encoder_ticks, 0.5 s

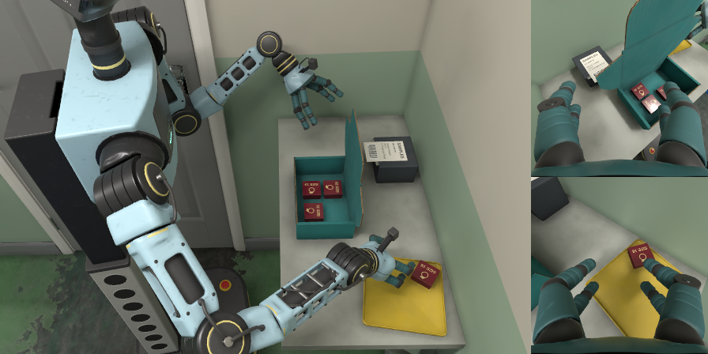R joints 25 53 -47 95 47 -32 99, 575 -247 96, 66 31 -69, 45 -89 3, 62, tips 19 -39 131, 19 39 131, -19 39 131, -19 -39 131. L joints 6 -1 11 118 38 -92 45, 507 167 217, 53 -55 -64, -72 -69 0, 112, tips 19 66 131, 19 -66 131, -19 -66 131, -19 66 131. Torso joints 845. Base. Camera 235 -720 1051, 7 63 -77, 98 -17 -5
2329,2656,1510,3124,2580,1688,3172,62,19,-39,131,19,39,131,-19,39,131,-19,-39,131,2116,2035,2170,3396,2482,1005,2562,112,19,66,131,19,-66,131,-19,-66,131,-19,66,131,845,0,0,2048

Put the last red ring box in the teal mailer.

2524,2495,1437,2736,2983,1702,2595,62,19,-40,131,19,39,131,-19,39,131,-19,-39,131,2114,2035,2170,3399,2483,1004,2562,112,19,66,131,19,-66,131,-19,-66,131,-19,66,131,845,0,0,2048
